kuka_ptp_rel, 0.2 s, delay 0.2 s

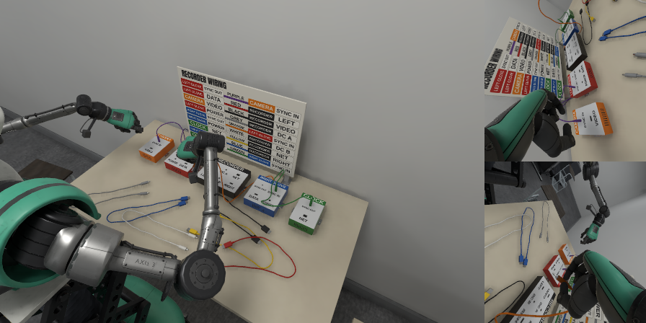R joints 36 58 -25 111 94 -72 -74, 469 -199 253, 43 7 -90, -16 99 1, 0, tips 18 34 107, 19 55 108, 7 45 63, -10 43 56, -22 42 51. L joints 45 55 -48 106 60 -52 -34, 547 193 179, 43 19 -88, -40 92 1, 10, tips 18 -29 106, 17 -65 108, 6 -43 74, -10 -40 66, -21 -39 60. Torso joints 318. Base. Camera -30 -670 917, 61 36 -70, 49 -87 -1

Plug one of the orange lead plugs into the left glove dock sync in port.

R: PTP_REL {A1 -3.23, A2 1.28, A3 7.12, A4 -3.12, A5 8.99, A6 -1.04, A7 -15.73}
R: GRIP(0.4)
L: GRIP(10.3)
